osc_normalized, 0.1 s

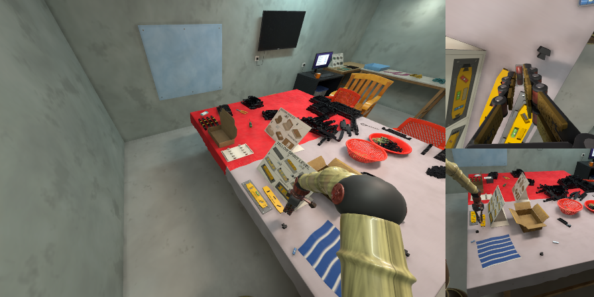R 620 121 104, 1 0 -100, -99 17 -1, 13. Base. Camera 50 237 974, 64 39 -66, 52 -85 0

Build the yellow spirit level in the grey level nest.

[0.014, 0.144, -0.013, 0.002, -0.002, 0.091, 0.87, 0.000, 0.000, 0.000]
